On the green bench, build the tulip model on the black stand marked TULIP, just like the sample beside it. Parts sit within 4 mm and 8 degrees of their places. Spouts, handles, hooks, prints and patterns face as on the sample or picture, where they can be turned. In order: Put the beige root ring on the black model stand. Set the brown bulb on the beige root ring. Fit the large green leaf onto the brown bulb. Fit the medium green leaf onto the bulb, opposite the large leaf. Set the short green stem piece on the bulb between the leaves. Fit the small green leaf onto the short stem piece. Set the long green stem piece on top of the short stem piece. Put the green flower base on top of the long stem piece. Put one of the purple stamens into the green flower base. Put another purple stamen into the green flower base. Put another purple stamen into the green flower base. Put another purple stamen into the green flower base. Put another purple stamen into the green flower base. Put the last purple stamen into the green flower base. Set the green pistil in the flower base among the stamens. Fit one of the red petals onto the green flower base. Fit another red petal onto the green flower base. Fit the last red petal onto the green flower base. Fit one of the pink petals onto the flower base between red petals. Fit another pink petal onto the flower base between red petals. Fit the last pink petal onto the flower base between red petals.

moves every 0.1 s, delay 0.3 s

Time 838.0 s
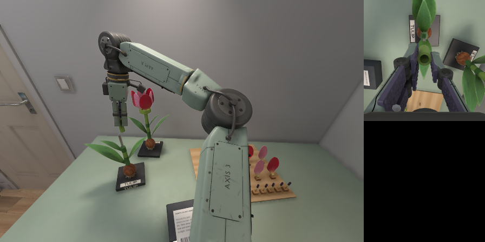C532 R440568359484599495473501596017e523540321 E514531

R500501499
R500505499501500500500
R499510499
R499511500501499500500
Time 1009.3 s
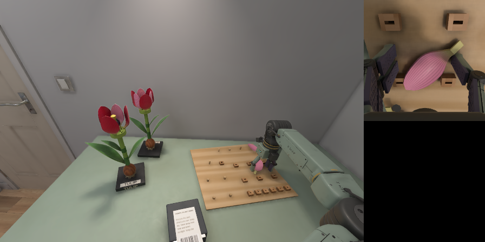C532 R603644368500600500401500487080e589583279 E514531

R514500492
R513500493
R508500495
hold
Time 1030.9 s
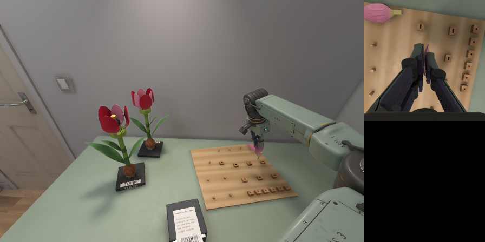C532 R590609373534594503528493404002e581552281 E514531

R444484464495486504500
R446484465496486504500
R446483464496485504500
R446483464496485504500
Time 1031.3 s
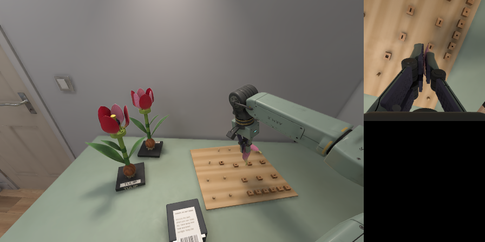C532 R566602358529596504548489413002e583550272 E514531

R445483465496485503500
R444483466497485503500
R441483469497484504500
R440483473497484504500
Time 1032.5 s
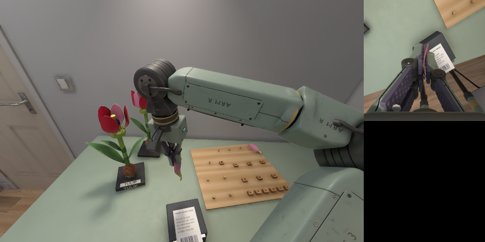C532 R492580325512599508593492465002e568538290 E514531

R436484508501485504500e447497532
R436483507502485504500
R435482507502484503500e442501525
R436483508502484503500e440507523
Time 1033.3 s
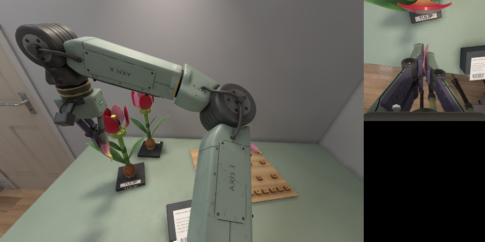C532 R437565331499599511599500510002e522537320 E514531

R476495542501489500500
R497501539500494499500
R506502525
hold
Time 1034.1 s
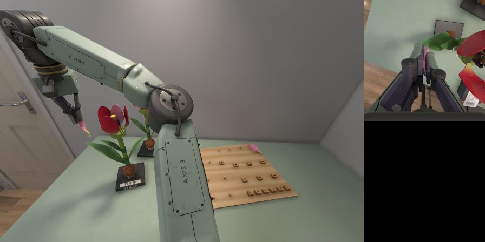C532 R412559351495599512593500538002e493538321 E514531

hold
R499499501
hold
hold
hold
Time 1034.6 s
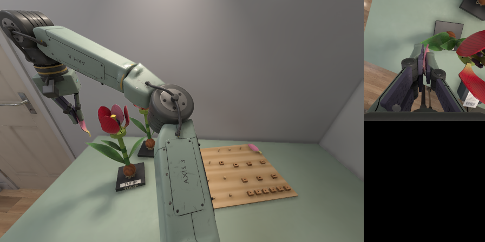C532 R412559351495599512593500537002e493538321 E514531

R513493495506496503500
R525487489511492505500
R531483486513491506500
R527486490511492505500
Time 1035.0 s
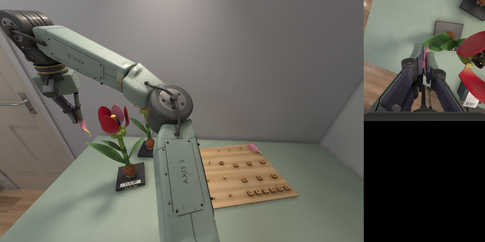C532 R414558351493599515592500539002e497538321 E514531

R522492500506495503500
R518498511
R515503516
R513507514500500500500
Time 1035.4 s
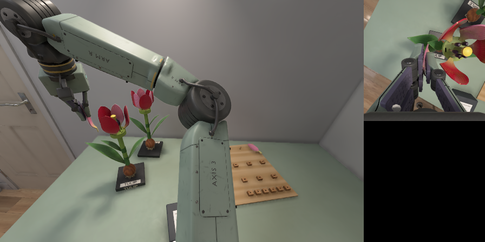C532 R424552347484594530587500549002e513536320 E514531

R509511508
R503515503
R500511501
hold
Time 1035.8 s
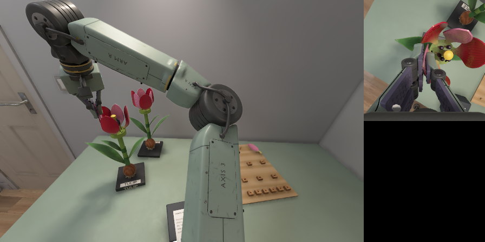C532 R431554352483594529587500549002e519538321 E514531

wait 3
R499501500
R499502500
hold
hold
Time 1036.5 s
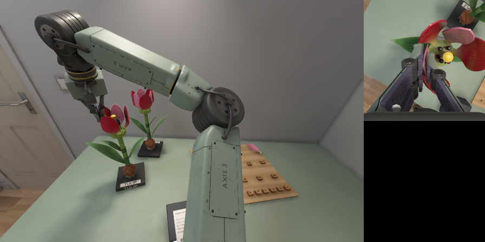C532 R431557353483594529587500549002e521540322 E514531

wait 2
R500500499
R500501499
R500503500
R501504501
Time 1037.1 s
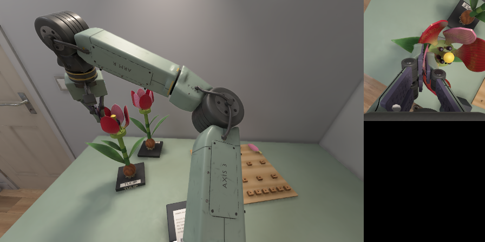C532 R431558353483594529587500549002e521540322 E514531

R501504501
hold
R500502500
hold
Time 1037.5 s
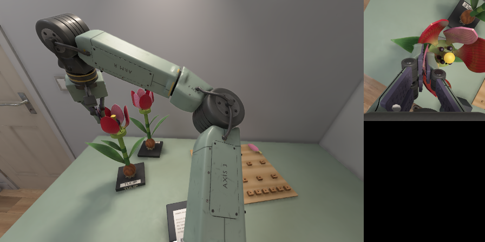C532 R431559353483594529587500549002e521541322 E514531

hold
hold
R501503501
R501506502
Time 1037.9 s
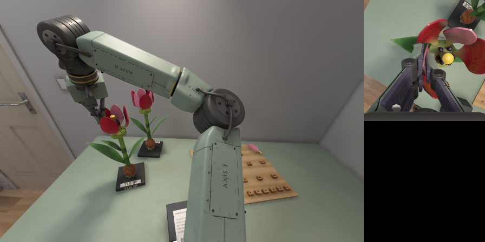C532 R431559353483594529587500549002e522541322 E514531

R502507502
R502507502
R502507502
R502506503
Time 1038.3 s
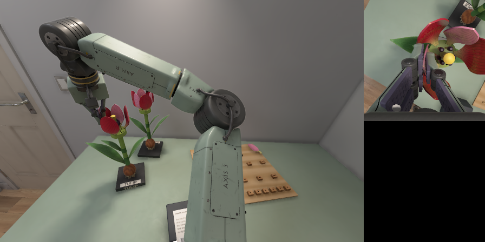C532 R431561353483594529587501549002e522542322 E514531

hold
R502505502
hold
hold
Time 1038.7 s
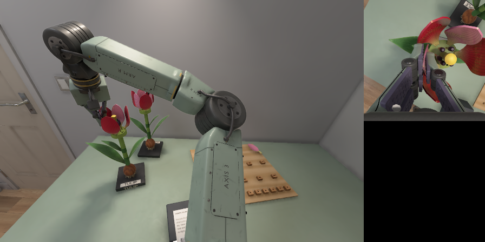C532 R431562353482594529587501549002e523543323 E514531

R501501501
R499498499
hold
R499499499500501499500
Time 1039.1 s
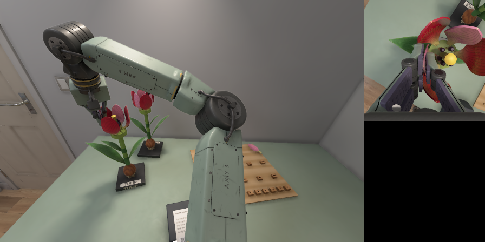C532 R431562353482594529587501549002e523542323 E514531

R499500501500505500500
R498500502500511500500
R497499503500513500500
R497499504500513500500
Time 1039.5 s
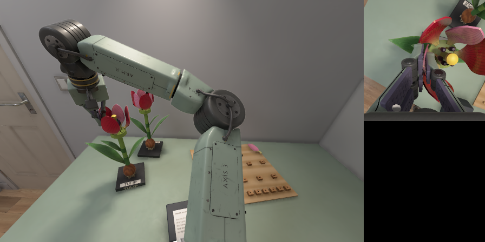C532 R431561353484594530589500546002e522541322 E514531

R498499504500514500500
R498500504501513500500
R499500502501508500500
hold
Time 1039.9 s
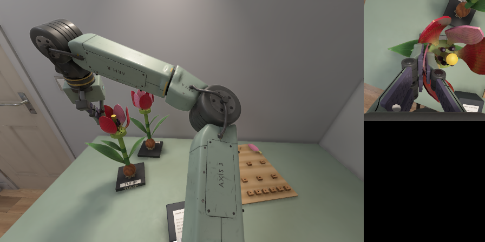C532 R430561354490594532595500530002e519539321 E514531

R501501500
R500502500
hold
R500502500
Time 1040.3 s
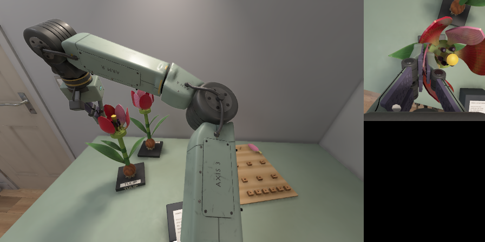C532 R429561355493594534598500521002e517537321 E514531

hold
hold
hold
R500501500499500500510
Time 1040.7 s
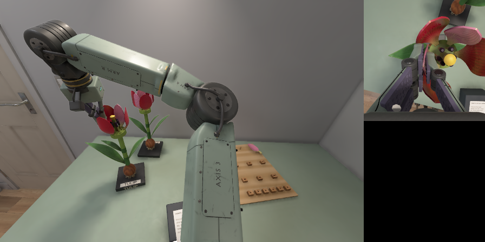C532 R429562355493594534598500521002e517537321 E514531

R500500500499500499506
hold
R500500500500500500500
hold
hold
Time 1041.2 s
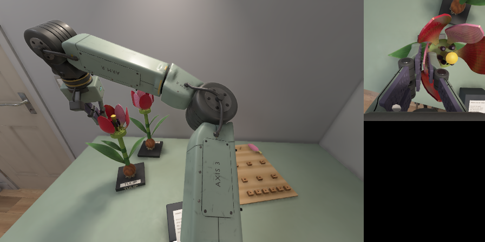C532 R429562355493594533598500521012e516537321 E514531

hold
R501488496
R502476492
R502469489
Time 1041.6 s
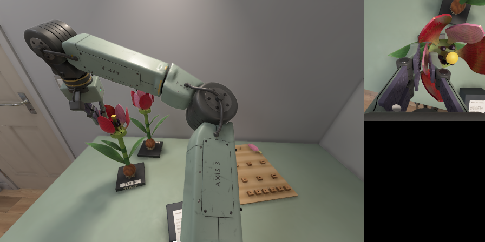C532 R429562355493594533598500521012e516537321 E514531

R502469488501500501500e496490493
R502471489502500502500e497494496
R506476492502500502514e501498498
R522486500500503503500e516502499
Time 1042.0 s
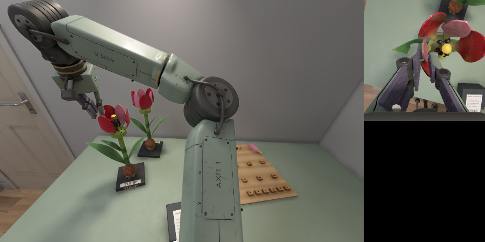C532 R430552352493594533598500521012e515533318 E514531

R541497508499507503500e534507498
R556504513498511504500e547512496
R564508515497515505500e552515494
R565512515497518506500e552518491
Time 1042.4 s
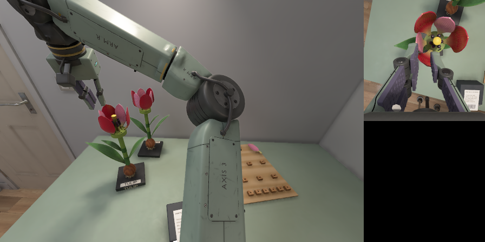C532 R437543350490593535598504518021e518532317 E514531

R565517515497521506500e552521488
R562522514496523507500
R561526514495525508500
R561530514495528509500e547516473
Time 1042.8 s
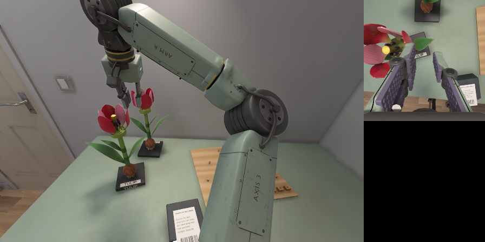C532 R463547356490594534599513495026e539538314 E514531

R559532513496530509500e543511468
R559533512496531508500
R558533513495530509500
R558533514495530509500
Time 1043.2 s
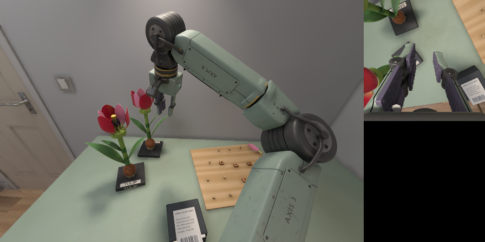C532 R490559362491594532587523457026e560548306 E514531

R559533513496530509500
R558532512496530508500
R557532512496530508500
R557533513496530507500
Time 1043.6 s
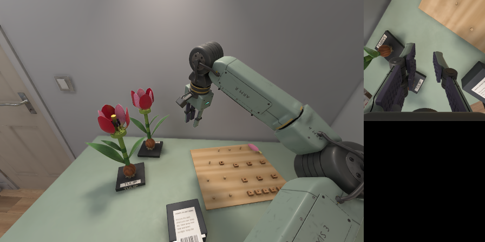C532 R515574368491595529555529422026e575557295 E514531

R558533513496531507500
R558532513496531507500
R558532513497531507500
R558533513497530507500
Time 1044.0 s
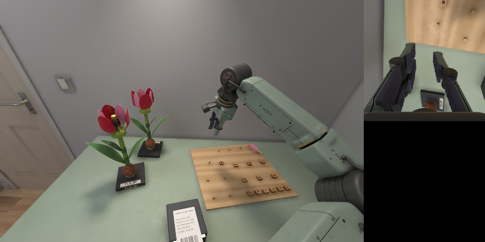C532 R540588373492596526512527405026e583566285 E514531

R558533513497530507500
R558533513497531507500
R558533513497531506500
R557532514497531506500
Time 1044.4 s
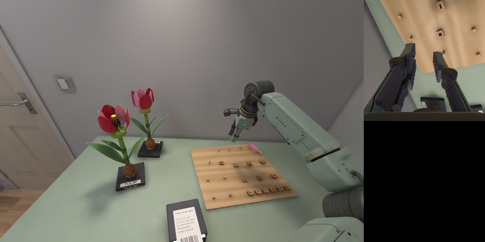C532 R565602378493597524466520408026e587573281 E514531

R557532514497531505500
R557532514497531505500
R557531514497530505500
R549527513498526504500
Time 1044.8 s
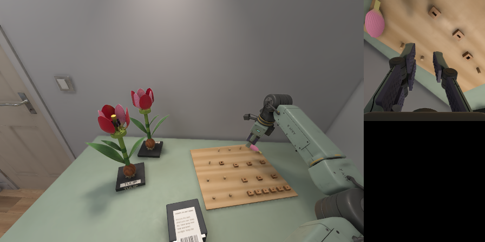C532 R590616384493597522427510433026e587578282 E514531

R538522510498521503500
R521511506499512501500
R506502504
hold
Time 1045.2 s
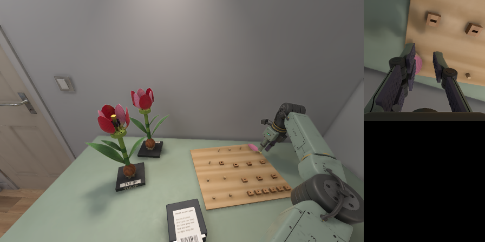C532 R614630389494598519404499471026e579582296 E514531

hold
hold
hold
R498512503501500500500
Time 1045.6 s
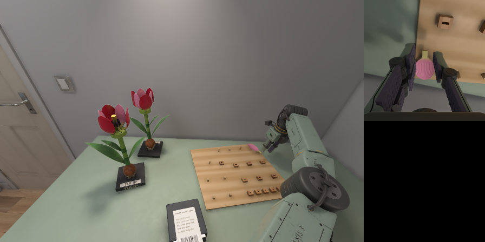C532 R616631390495598519403500474026e578582298 E514531

R497524507
R498526507
R498518505
R499509502
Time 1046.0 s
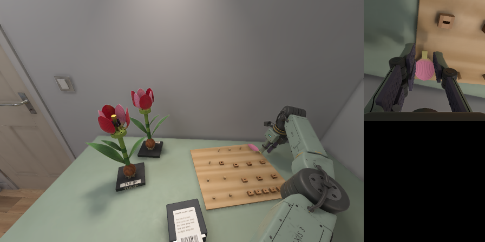C532 R615636391495598520403500474026e578584298 E514531

hold
hold
R500500500501500500482
hold
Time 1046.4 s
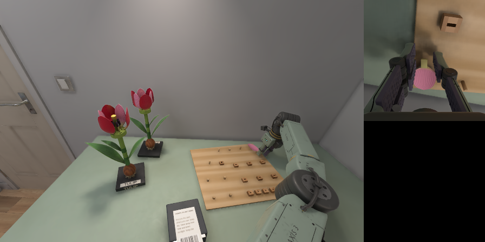C532 R615641392495598520403500474026e577586300 E514531

hold
hold
hold
hold
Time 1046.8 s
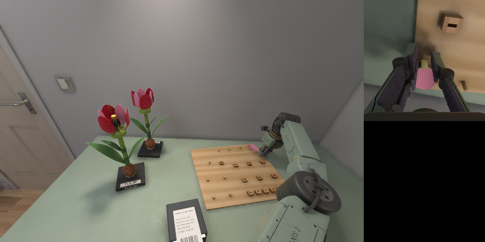C532 R615641392495598521403500474016e578587299 E514531

hold
R500500500500500500497
hold
hold
hold
